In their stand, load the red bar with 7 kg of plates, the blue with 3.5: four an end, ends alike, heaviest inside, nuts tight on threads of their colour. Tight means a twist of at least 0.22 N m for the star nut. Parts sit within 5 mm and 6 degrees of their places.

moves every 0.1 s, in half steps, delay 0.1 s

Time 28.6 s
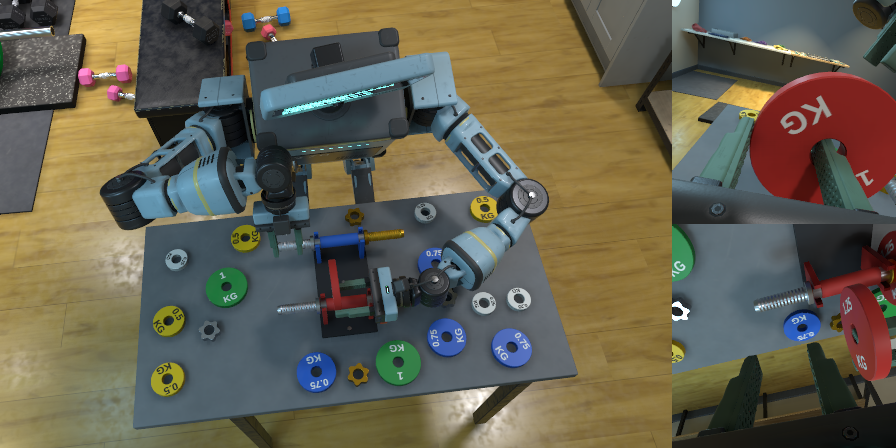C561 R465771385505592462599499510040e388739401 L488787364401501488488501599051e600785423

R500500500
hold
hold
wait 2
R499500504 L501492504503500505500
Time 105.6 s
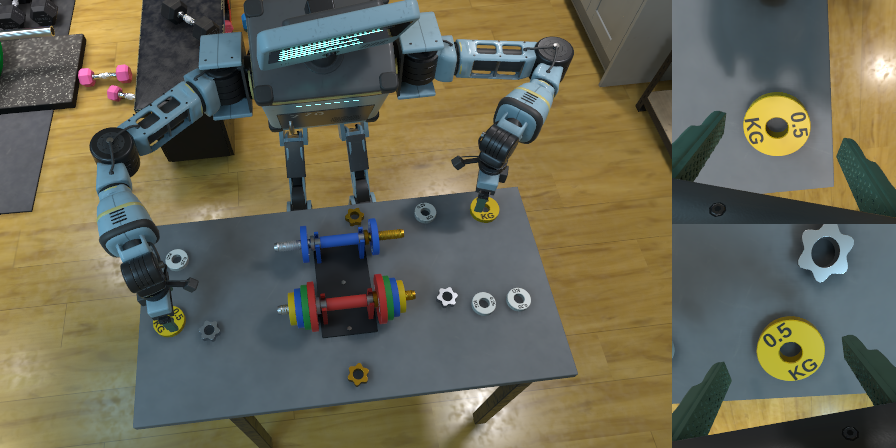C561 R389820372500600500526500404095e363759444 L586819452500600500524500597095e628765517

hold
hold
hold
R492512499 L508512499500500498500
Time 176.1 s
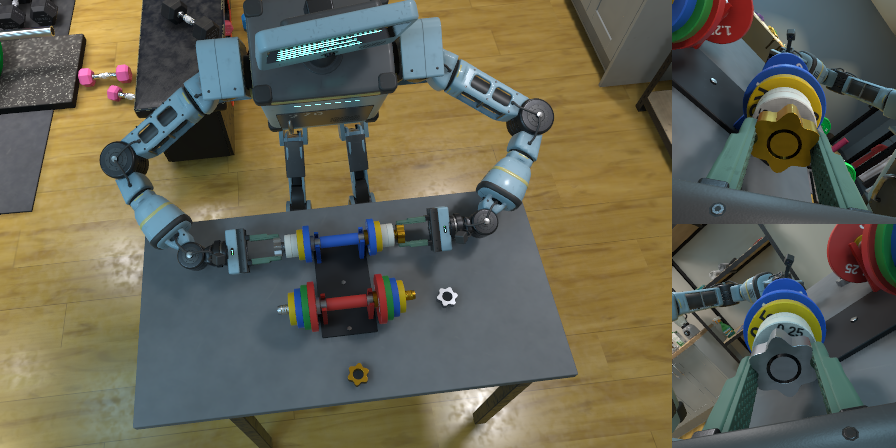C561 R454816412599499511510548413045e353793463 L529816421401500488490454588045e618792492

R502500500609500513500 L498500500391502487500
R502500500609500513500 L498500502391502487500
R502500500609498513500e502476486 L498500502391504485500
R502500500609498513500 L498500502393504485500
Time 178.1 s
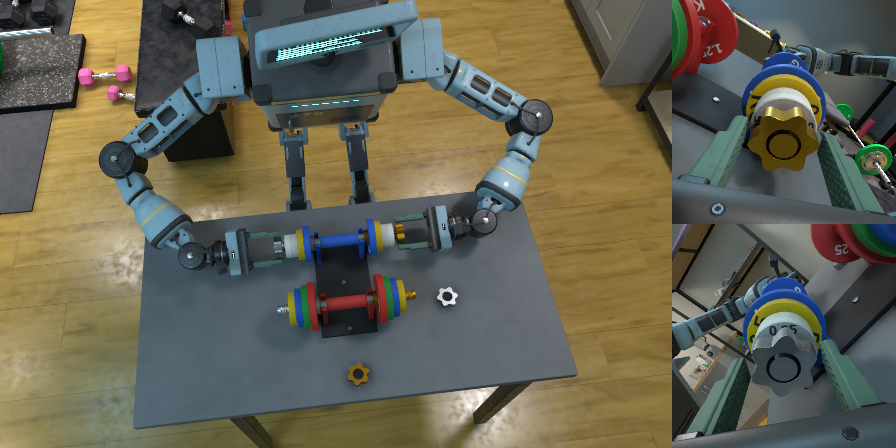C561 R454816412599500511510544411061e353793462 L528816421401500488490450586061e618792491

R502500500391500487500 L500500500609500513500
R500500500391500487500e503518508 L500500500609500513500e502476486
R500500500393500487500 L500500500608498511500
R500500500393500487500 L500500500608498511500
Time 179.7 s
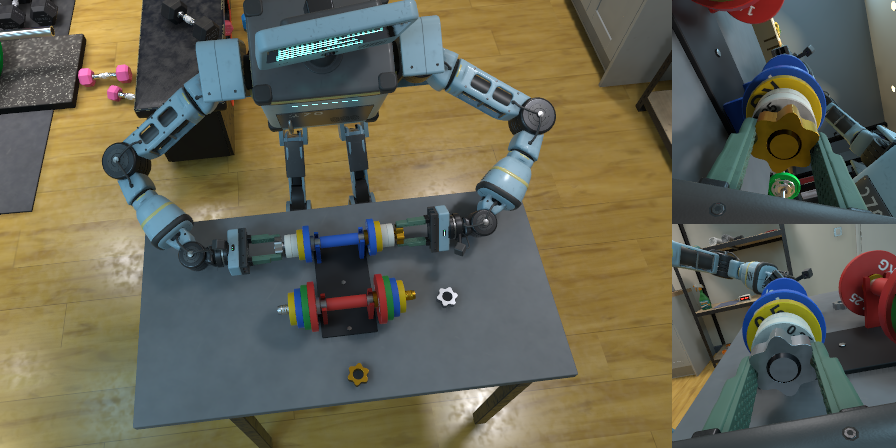C561 R454816412599500511511508401045e354795464 L528816421401500488493422562045e618789490

R502500500609500513500e498476486 L498500500391502485500e497518508
R502500500609500513500 L498500500391502487500
R502500500609500513500 L498500500391502487500
R502500500609500513500 L498500502391502487500e495518507
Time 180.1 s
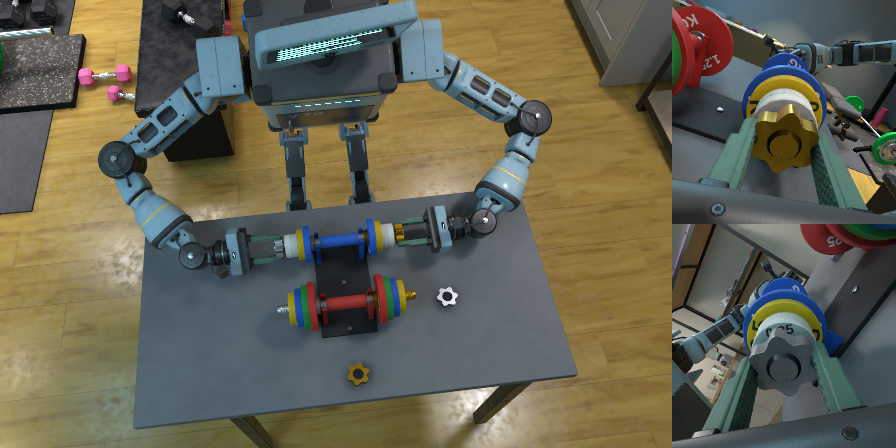C561 R455816412599499511507579440045e353791461 L528816421401500488488494599045e618794492

R502500500609500513500 L498500502391502487500
R502500498607500513500e502476486 L498500502391504485500
R502500498599500512500 L498500502399504486500
R500500498587500512500 L498500502415504488500
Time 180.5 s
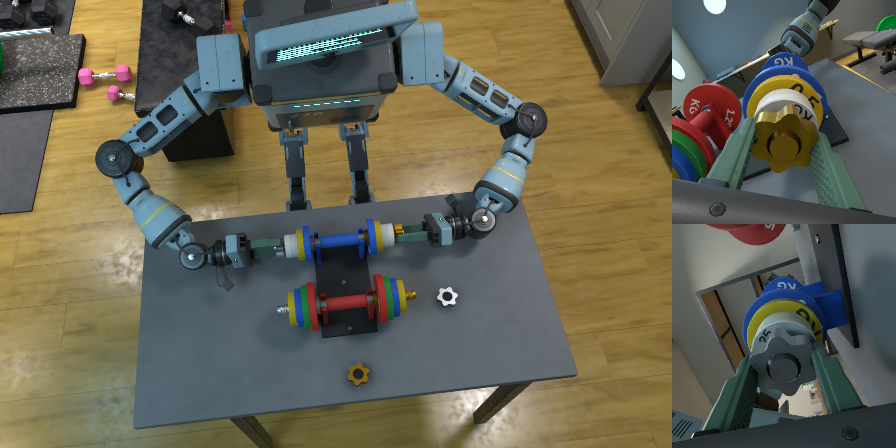C561 R455816412599499511499599517045e353786459 L528816420401500488491569571045e616799495

R500500500552498507500 L498500502451502491500
L500500502482502496500
hold
hold
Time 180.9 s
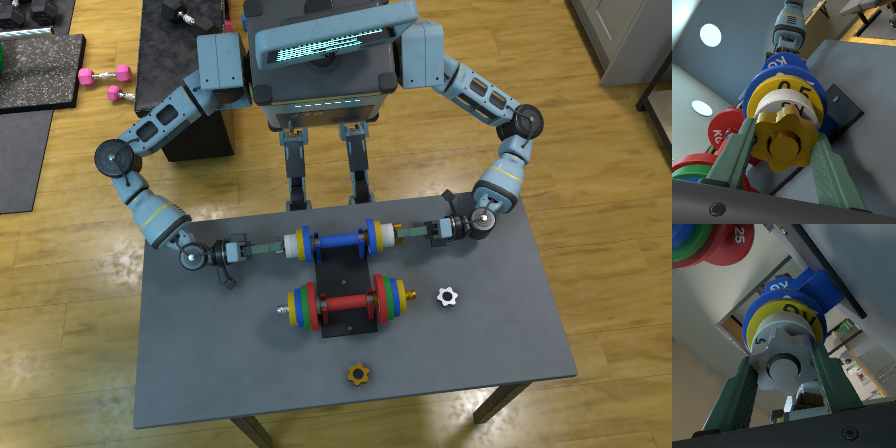C561 R455816412599499511496588547045e353784458 L528816420401499488494589546045e615803496

R500502500478500499516 L500500502524502501516
R500502500450500495500 L500500502552502503500e506480489
R500500500422498491500 L500500502580502507500
R500498500401498488500 L500500500599500512500
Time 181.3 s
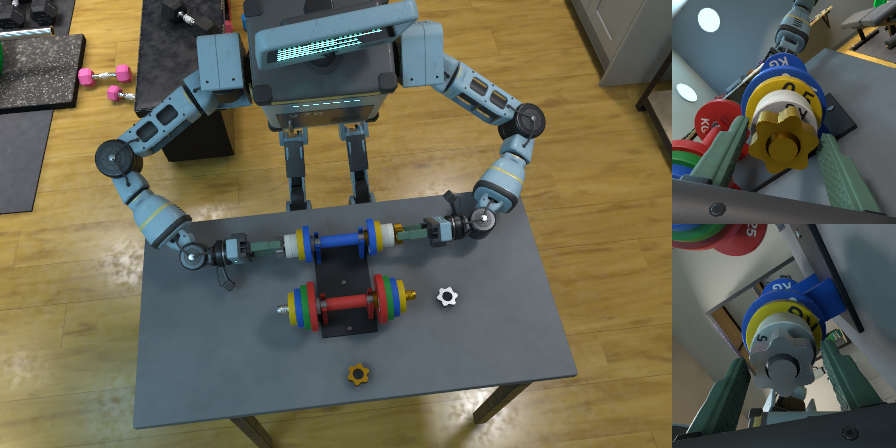C561 R455816412599500511498597523061e353786459 L527816421401500488492573567061e616801495

R500500500393500487500e499516508 L500502500607498513500e508474487
R500500500391500487500 L500500500610498511500
R500500500391500487500 L502500500609498513500
R500502500391500487500 L500500500609498513500
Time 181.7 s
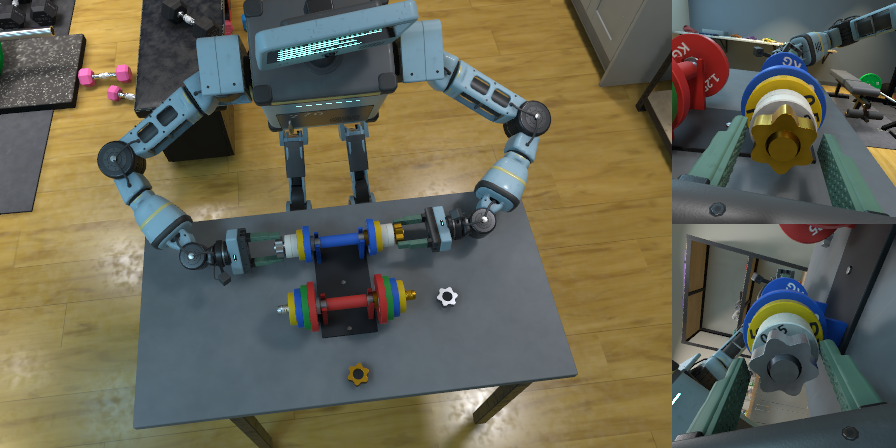C561 R455816412599500511507577436061e353791461 L527816421401500489489490599061e618794492

R500500500391500487500e501518508 L500500500609498513500e502476486
R500500500391500487500 L500500500609498513500
R502500500393500487500 L502500500607498513500
R502500500393500487500 L500500500609500513500
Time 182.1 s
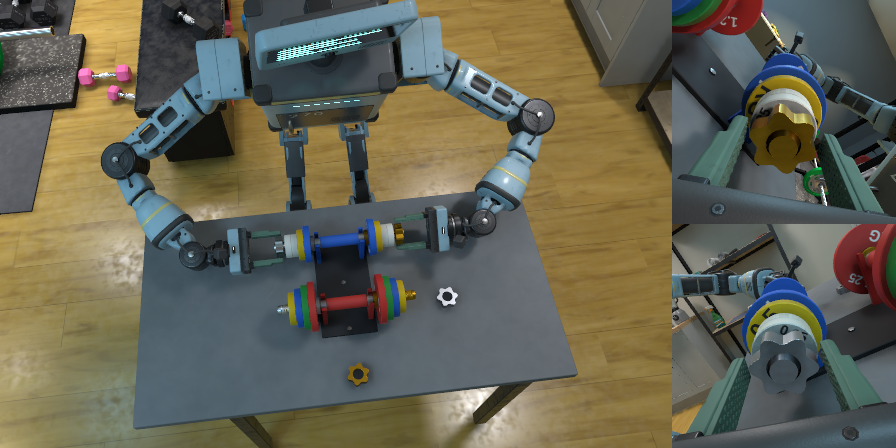C561 R455816412599500511511504401061e354796463 L528816421401500488493419559061e618790490

R500498500391500487500e505520509 L500500500609500513500e502476486
R500500500391500487500 L500500500610498511500
R500500500395500488500 L500500500606498511500
R500500500405498489460e505520507 L500500500593500511460
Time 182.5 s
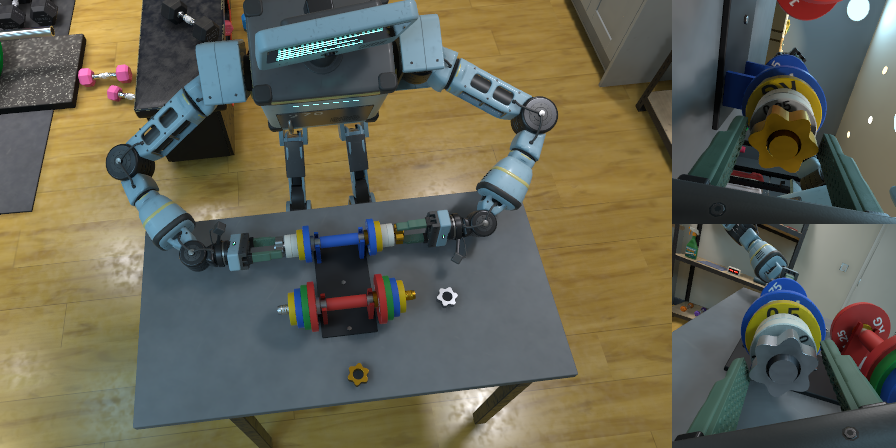C561 R455816412599500511508436423061e354799465 L528816421401501489501401490061e619786488

R500500500439498492460 L500500500559500508460
R500500498480500497460 L500500500520500503460
R500500500526500504490 L500502500476500497490
R500500500562500506490 L498502500439500492490e499506504
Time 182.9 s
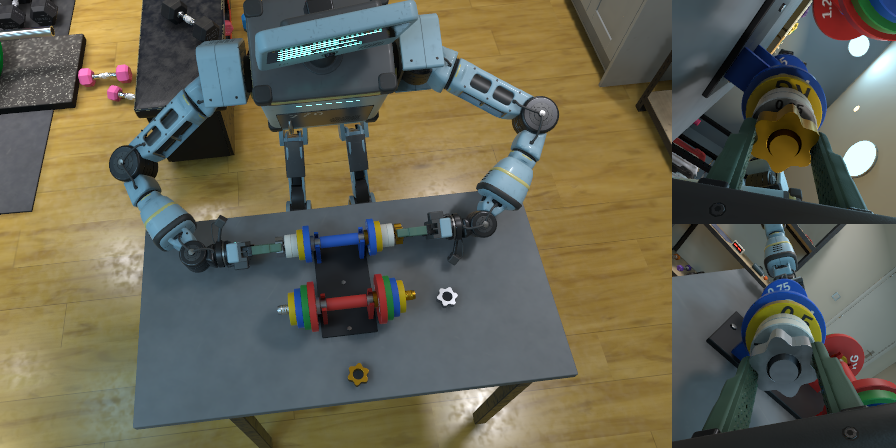C561 R455816412599500511506414449045e355802466 L528816421401500489505410458045e619784487

R500500500589500510490 L498500500411500488490
R500500500603500512500 L498500500397502488490
R500500500607500513500e494472487 L498500500391502487500
R500500500609500515500 L498500500391502485500
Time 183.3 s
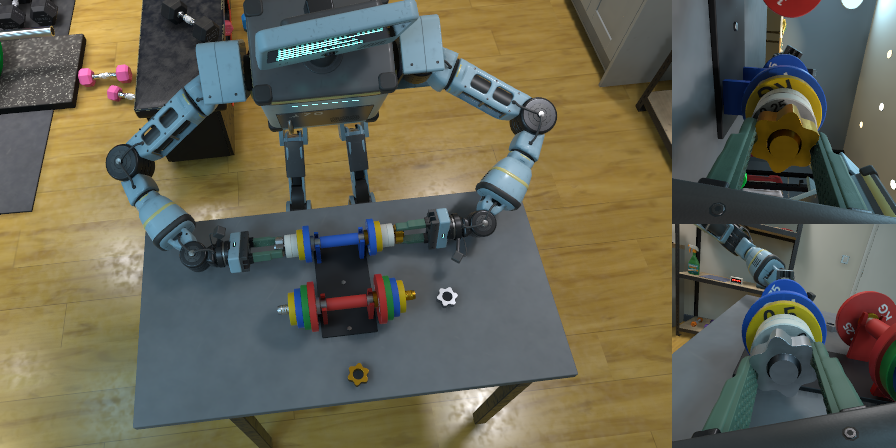C561 R455816412599499511510466406045e355799465 L527816421401500488497403525045e618787489

R500500500611500515500 L498500500391502485500e497516506
R500500500609500515500 L498500500391502485500
R500500500607500515500 L498500500391502485500
R500500500609500515500e500474488 L498500500391502485500e497518508
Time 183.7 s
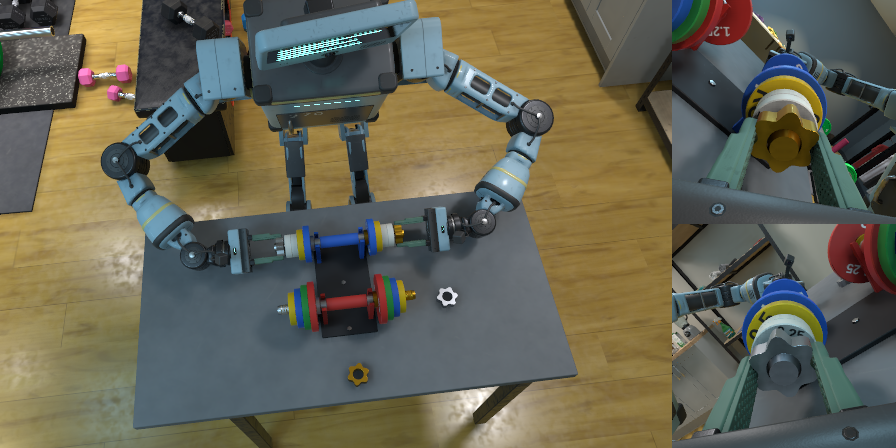C561 R455816412599499511510547413045e354794462 L527816421401500488490454588045e618792491

R500500500611498515500 L498500500391502485500
R500500500609498515500 L498500500391502487500
R500500500607500515500 L498500502391504487500e493522507
R500500500607498513500 L498500502393504485500
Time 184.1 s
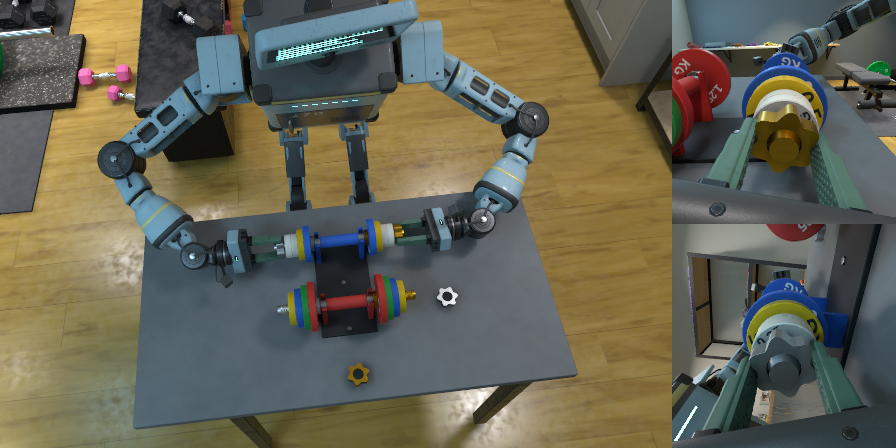C561 R456816412599499511503597477045e353789460 L527816420401500488489535593045e617797493

R500500500601498512500e502476486 L498500502401504486500
R500500500585498512500 L498500502415504488500
R500500500550498507500 L498500502448504493500
R500500500516498502500
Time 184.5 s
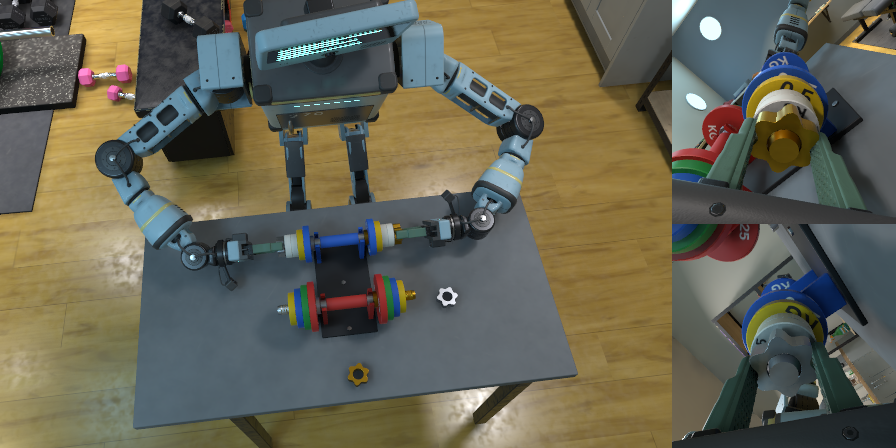C561 R456816412599499511496589546045e354784457 L527816420401499488493588547045e615803496

L498500502498502498500
hold
hold
R500500500476498499516 L498500502524502501516
R500500500450498495500 L498500502550502503500e506480489
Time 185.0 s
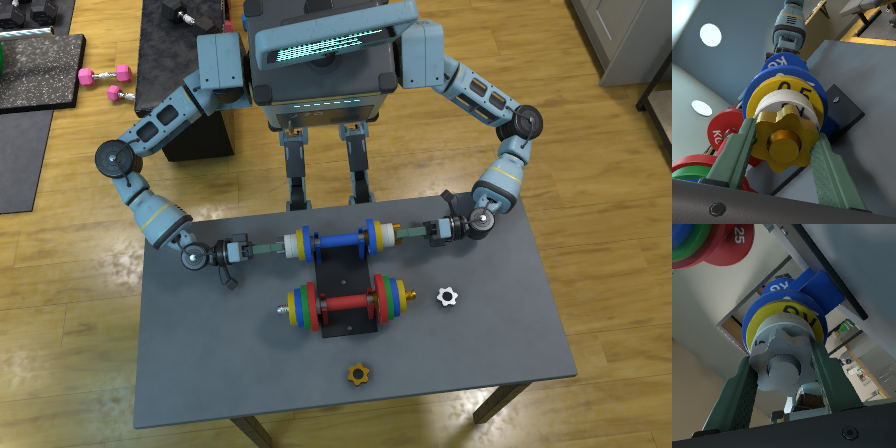C561 R456816412599499511496591541047e354785458 L527816421401499488493585552050e615803496

R500500500422498491500 L500500500578502507500
R500502500403500489500 L502500500599500512500
R500502500393500487500e499518510 L500502500609498513500e510472489
R500500502391500487500 L500500500610498511500
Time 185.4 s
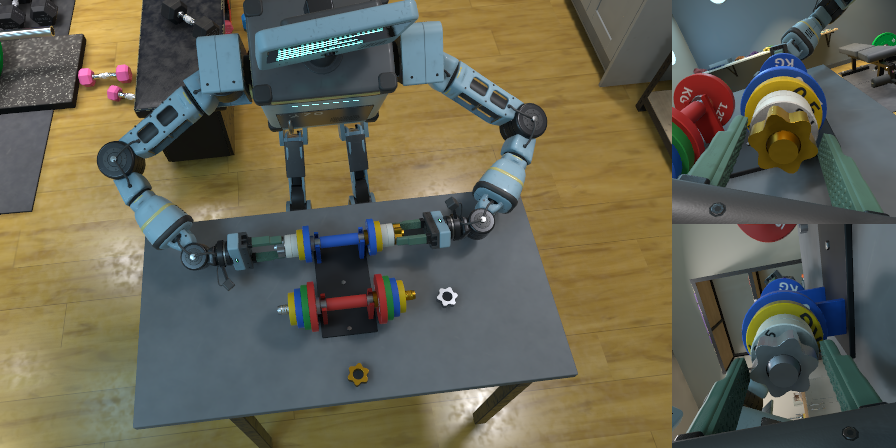C561 R456816412599500511502599484061e354788459 L527816421401500489490541591061e616799494

R500500500391500487500 L502500498610498511500
R500500500391500487500 L500500500609498513500
R500500500391500487500e501516508 L500500500609498513500e504476488
R500500500391500487500 L500500500609498513500
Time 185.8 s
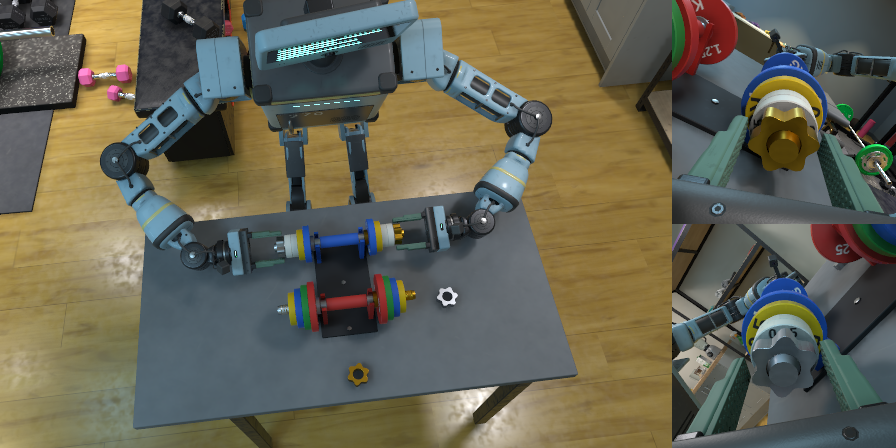C561 R456816412599500511510544411061e354793462 L527816421401500489490450586061e618792491

R500500500391500487500 L502500500609498513500
R500500500391500487500 L500500500607498513500
R502500500391500487500e503522508 L500500500607500513500e500476486
R500500500393500487500 L500500500609500513500
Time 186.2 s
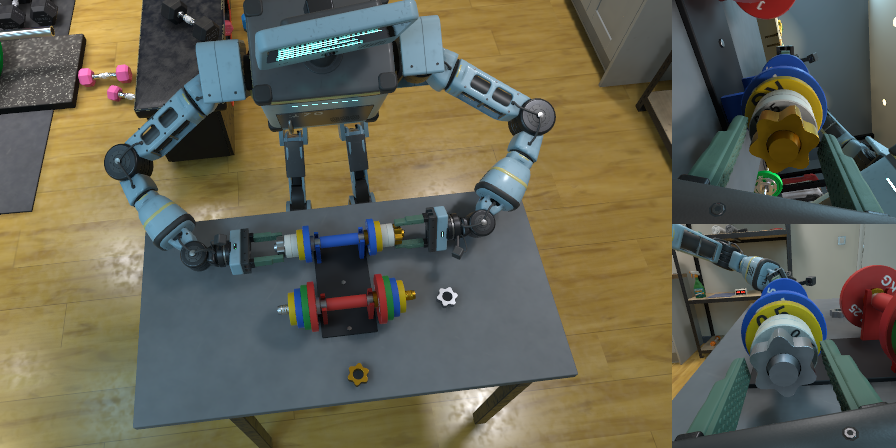C561 R456816412599500511511472404061e354797464 L527816421401500489496405531061e618789489

R500498500395500488500 L500500500606498511500
R500500500405500489460 L500500502596498509460
R500500500438500494460e503512505 L500500500562500506460
R500500500480500497460 L500500500520500503460
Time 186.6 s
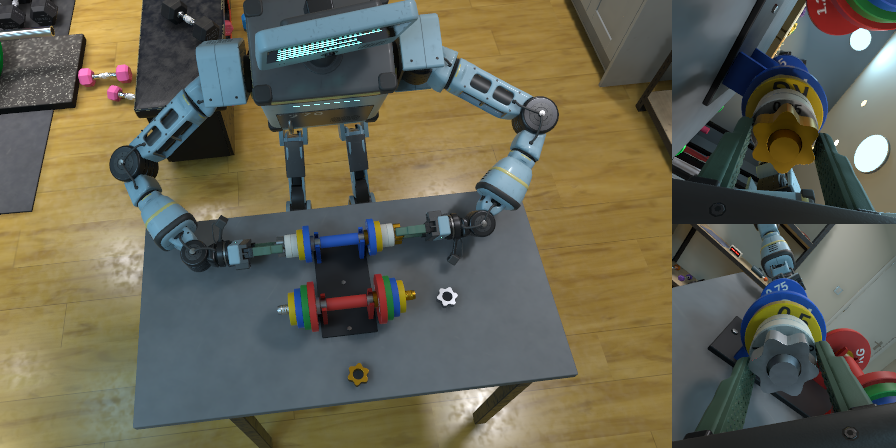C561 R456816412599500511506415448047e355803466 L527816421401500489504409459048e619784487

R500500502530498502490 L500502500476500497490
R502500500570500508490 L500502500439500492490e499506504
R502500500593500511490 L500502500413502490490
R502500500605500512500 L498502500397502488500
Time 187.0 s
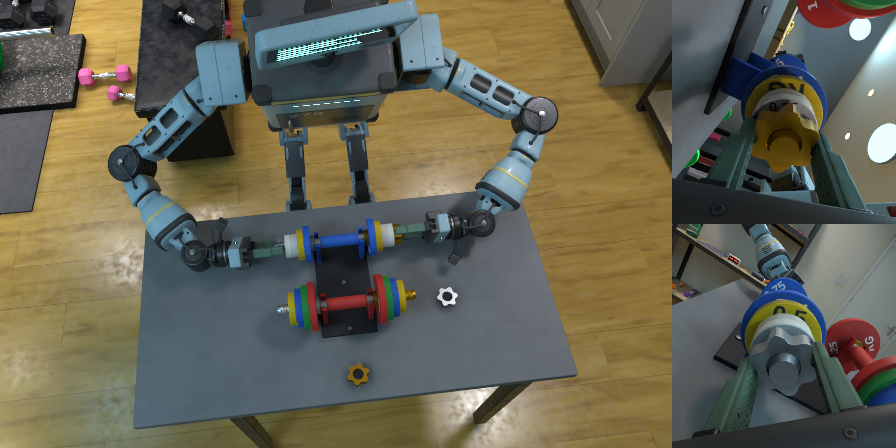C561 R456816412599500511508434425045e355801466 L527816421401500489502401484045e619785487

R502498500609500513500e494472485 L498500500393502487500
R502498500609500513500 L498500500391502487500e499516508
R502498500609500513500 L498500500391502485500
R502498500607500513500 L498500500393502485500
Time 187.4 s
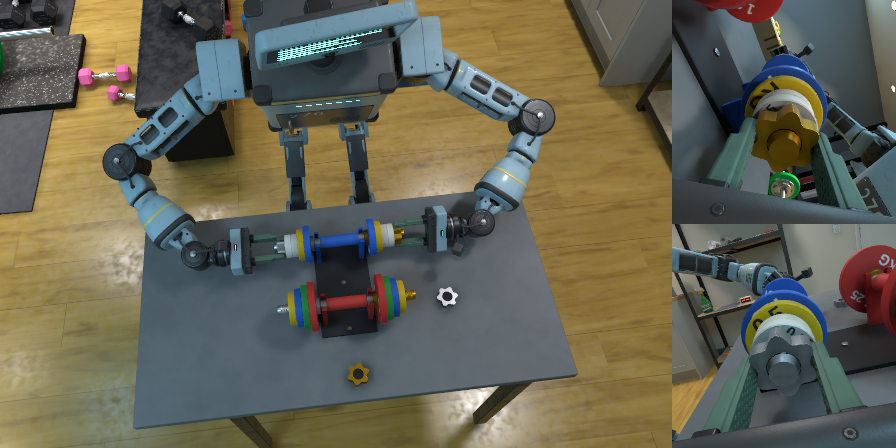C561 R456816412599500511511523403045e354794462 L526816421401500488492428569045e618791490

R500498500601500512500 L498500500401502486500
R500498500593500511500e500478488 L498498500411502488500
R500500498573500510500 L500498500431502490500
R500500498553500507500 L500498500448502493500
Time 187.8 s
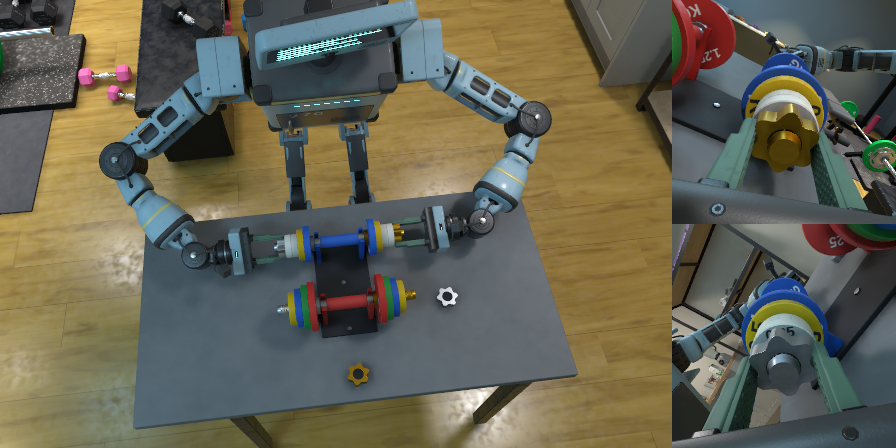C561 R456816412599500511507576435045e354791461 L526816420401500488488481597045e617794492

R500500498536500505500 L500498500462502495500
R500500498524500503500 L500498502474502496500e500498498
R500500498514500502500 L500498502486502498500
hold
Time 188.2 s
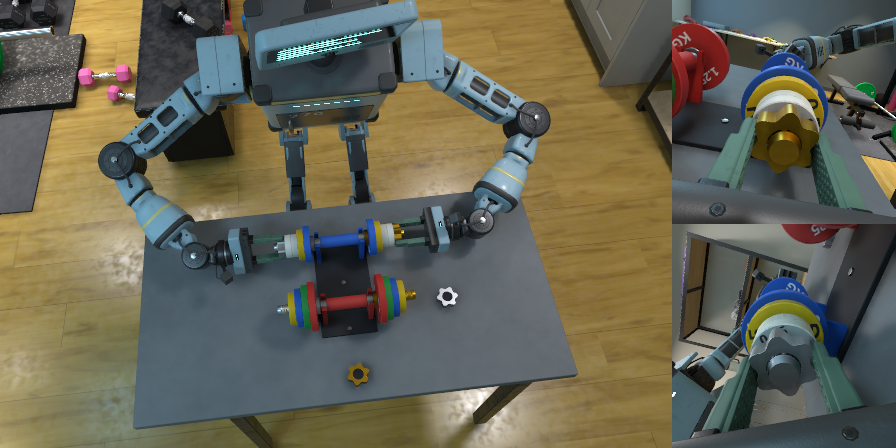C561 R456816412599500511506587452045e354790460 L526816420401500488488501599045e617796492

L500500500
hold
R500500500510500501521 L500500500490500499521
hold
hold
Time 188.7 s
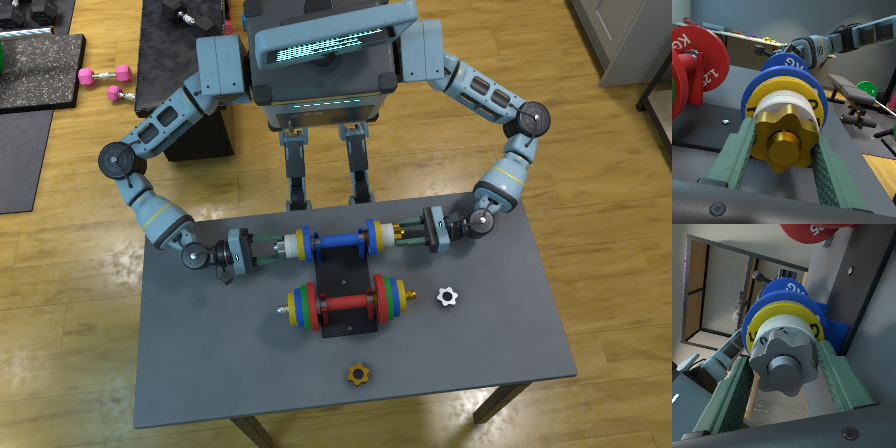C561 R456816412599500511505588454062e354790460 L526816420401500488488503599053e617795492

hold
R496500499
R482500498 L502500500
R462496495 L506500501
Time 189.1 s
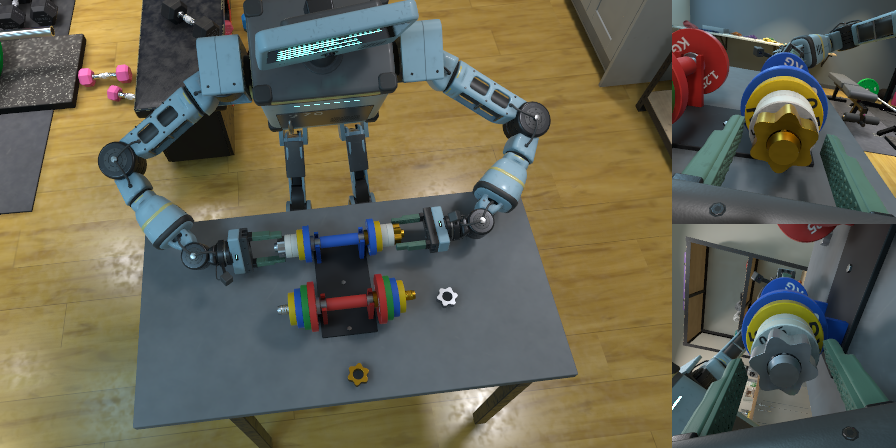C561 R455816412599500511505589456066e354790460 L526816420401500488489506599066e617796492

R445476492 L512500502
R436448493 L518500502
R438424494 L524500503
R444410494 L528500504
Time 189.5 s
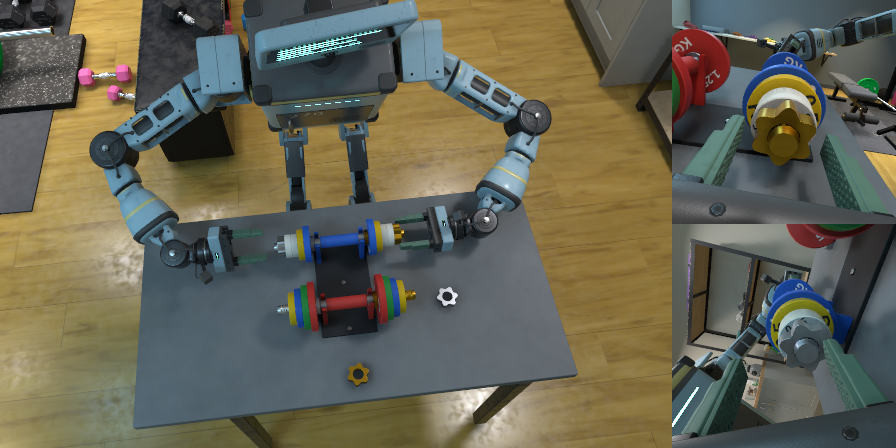C561 R442806410599500511505589456066e348783466 L530816421401500488488506599066e618795494

R448406493e479454523 L526500504
R452410493 L520500503
R462430495 L514500502
R474454496 L508500499
